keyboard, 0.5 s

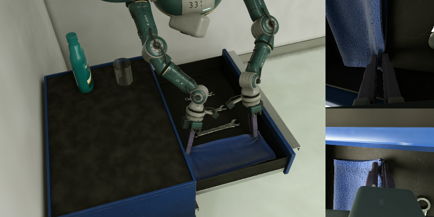R 36 1029 744, -21 90 -37, -25 32 91, 6. L 301 1029 814, 15 94 -31, -25 34 91, 8. Camera 1891, -4 73 68, 100 5 0

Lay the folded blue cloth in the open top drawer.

R> a4 f11 w14 i2 j1 x4 L> a4 f10 w14 i3 x1
